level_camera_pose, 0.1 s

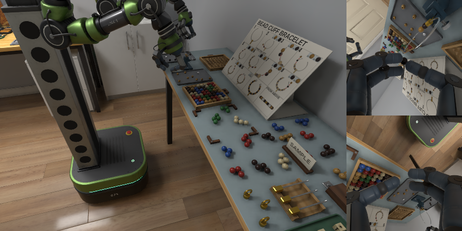R -16 350 703, -7 97 25, -86 -18 48, 13, tips 0 -16 129, 12 14 130, -12 14 130. L 80 345 1057, 13 62 -78, 70 50 51, 3, tips 0 11 129, 12 -11 131, -12 -8 130. Base. Camera 1308, 0 63 77, 100 0 0
R496587426493597525414482548013t500500500i500500500m500500500 L520586514513562422570550551003t500500500i500500500m500500500 B500500500

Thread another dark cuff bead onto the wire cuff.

L520587512512560421571551549002t500500499i500501499
